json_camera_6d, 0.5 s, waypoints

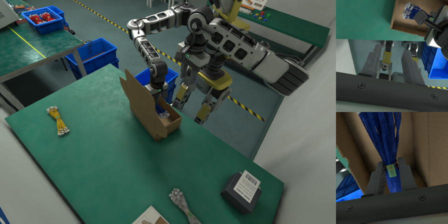R -76 -50 851, -18 65 74, -76 39 -52, 23. L 74 -130 618, -9 61 79, -63 -65 43, 35. Base. Camera 787, 9 -60 -79
{"right": {"position": [-0.076, -0.050, 0.851], "rotation": [0.624, 0.659, -0.420, -0.759, 0.385, -0.525], "gripper": 0.023}, "left": {"position": [0.074, -0.130, 0.618], "rotation": [-0.772, 0.460, -0.439, -0.630, -0.648, 0.428], "gripper": 0.035}, "base": [0.000, 0.000, 0.000]}

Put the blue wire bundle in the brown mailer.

{"right": {"position": [-0.090, 0.001, 0.885], "rotation": [0.625, 0.653, -0.426, -0.759, 0.381, -0.529], "gripper": 0.000}, "left": {"position": [0.074, -0.131, 0.618], "rotation": [-0.772, 0.460, -0.439, -0.629, -0.649, 0.427], "gripper": 0.035}, "base": [0.000, 0.000, 0.000]}
